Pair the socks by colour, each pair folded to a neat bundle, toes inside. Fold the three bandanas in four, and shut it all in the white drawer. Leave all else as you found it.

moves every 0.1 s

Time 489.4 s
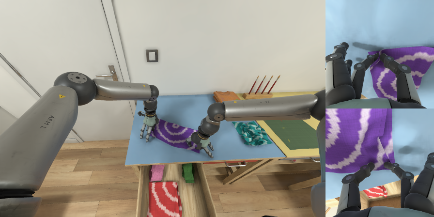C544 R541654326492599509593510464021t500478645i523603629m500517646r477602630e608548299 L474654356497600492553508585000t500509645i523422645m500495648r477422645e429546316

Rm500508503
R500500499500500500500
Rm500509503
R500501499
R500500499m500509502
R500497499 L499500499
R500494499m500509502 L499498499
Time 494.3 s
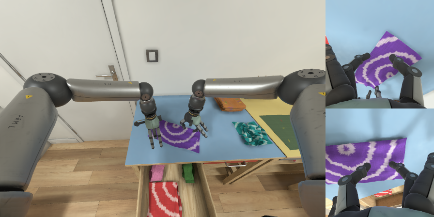C544 R535644352500600500593500462044t500469645i523603629m500530647r477602630e589542310 L482643345509599503478499598045t500532645i523397629m500469646r477397629e412546313

R490498508 L513499491500483497500
R490499507 L513499492500483497500
R490499506 L514499493501482497500e503503501
R491499505500500500500e487501505 L515499493502482497500
R492499505e487499505 L515500494502483498500
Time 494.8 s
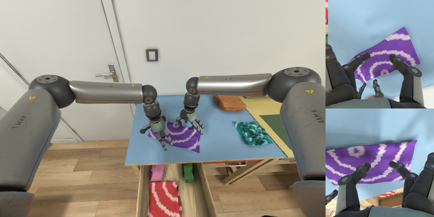C544 R530644356500600500593500462044t500469645i523603629m500530647r477602630e582541313 L490642341513599509447500585045t500532645i523397629m500469646r477397629e414548314

R491499506 L516500494502483498500
R490501504 L517502494502482498500
R490500504 L519501495502482497500
R491501503 L519501495502483498500
R490501503 L520502494502483498500
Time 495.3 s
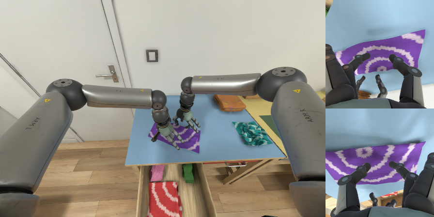C544 R525645359501600500593500462044t500469645i523603629m500530647r477602630e577543315 L500644339513598517422500562045t500532645i523397629m500469646r477397629e422552315

R490500502 L521502495503483498500
R490500501 L521502496503483498500e525500502
R491500500 L517502496502486498500e522496501
R494500500 L512501497501490499500e517496501
L506499498e508497500
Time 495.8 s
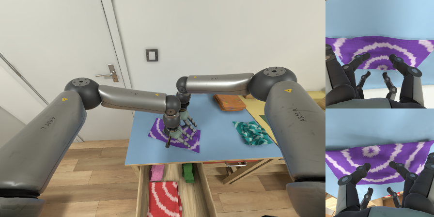C544 R520646360500600500593500462044t500469645i523603629m500530647r477602630e572543316 L509646338510597523408500538045t500532645i523397629m500469646r477397629e433552316

hold
L499500498500500500500
hold
hold
R498502499 L499502499
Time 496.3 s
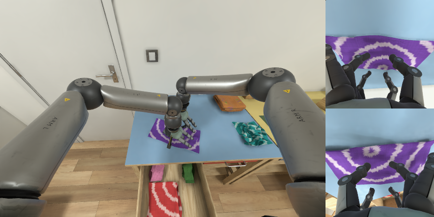C544 R520646360500600500593500462044t500469645i523603629m500530647r477602630e572543316 L510646338510597524407500537045t500532645i523397629m500469646r477397629e434551316

R497505499500499500500 L499506499
R496508500 L498509499
R496511501 L498511498501499500500
R496512501 L498512498
R496511500500499501500 L498512498
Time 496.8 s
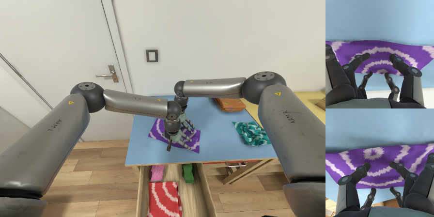C544 R518651361500600500593500463044t500469645i523603629m500530647r477602630e569547317 L509652337509597524407500536045t500532645i523397629m500469646r477397629e434555316

R496509500 L498509499
R497507500500500500500 L498506499
L499503499
hold
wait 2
L500500499
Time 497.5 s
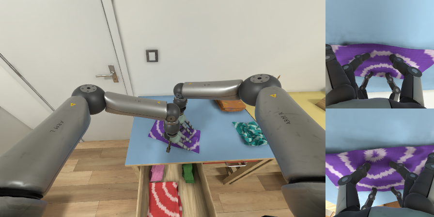C544 R517654361500600500593500464044t500469645i523603629m500530647r477602630e568549318 L509654337509596524407500536045t500532645i523397629m500469646r477397629e434557316

hold
L499501500
L499502500
hold
L500501499
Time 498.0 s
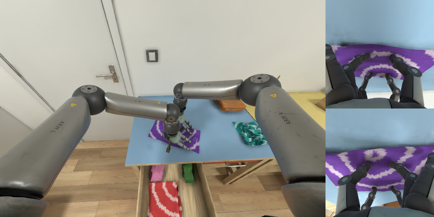C544 R518654361500600500593500464044t500469645i523603629m500530647r477602630e568549318 L509655338509596525407500536045t500532645i523397629m500469646r477397629e434557317

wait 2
Lt500499500m500501501
R500500499 L500502500
hold
R500500499 L499501499
R500501499
